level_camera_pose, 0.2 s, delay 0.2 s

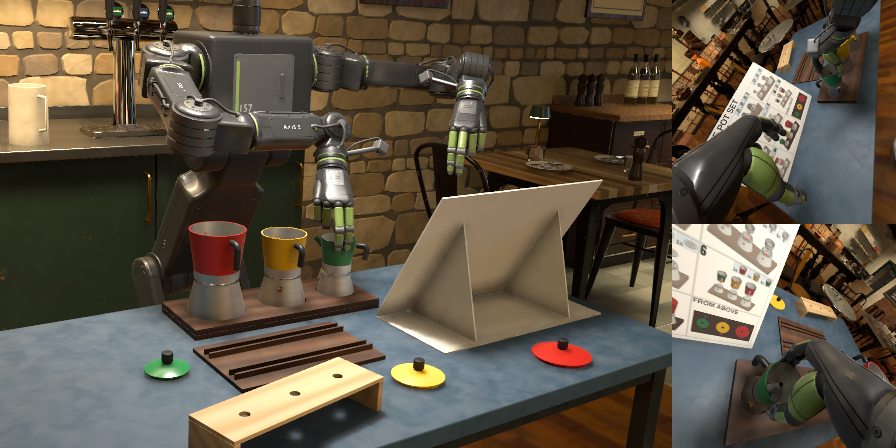R 34 444 1558, 2 100 0, 11 0 -99, 59, tips 15 9 124, 24 83 125, 6 84 125, -10 43 56, -22 42 51. L 276 317 1756, 0 100 1, 18 -1 98, 86, tips 15 4 124, 24 -97 125, 6 -97 125, -10 -40 66, -21 -39 59. Base. Camera 567, 2 26 97, 100 -6 0
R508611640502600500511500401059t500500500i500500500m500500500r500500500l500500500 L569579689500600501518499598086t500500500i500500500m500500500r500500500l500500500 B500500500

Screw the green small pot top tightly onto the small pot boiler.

R508612640500600499487499401044t502528496i498484498m500485497l501499501
